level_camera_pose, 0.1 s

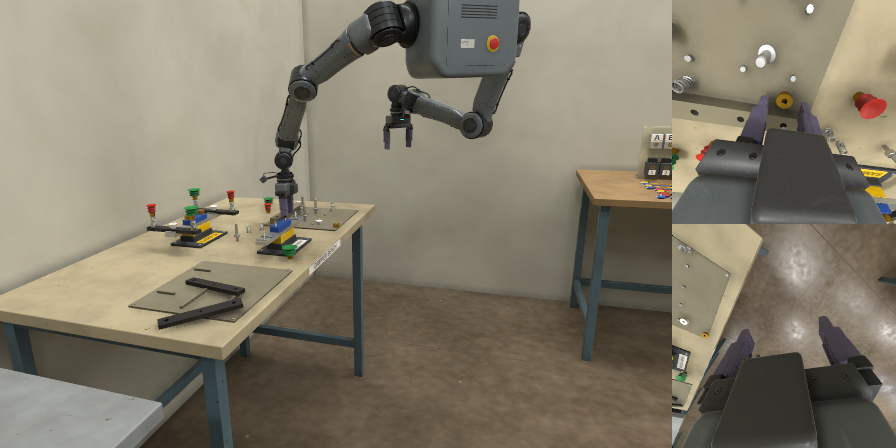R 250 273 2088, 0 100 0, 90 0 44, 94. L -207 500 1917, 0 100 0, -32 0 -95, 43. Base. Camera 544, -1 28 96, 100 3 0
R562568772500600500590500544094 L448625729500600500468500405043 B500500500

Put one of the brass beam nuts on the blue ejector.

L448627729
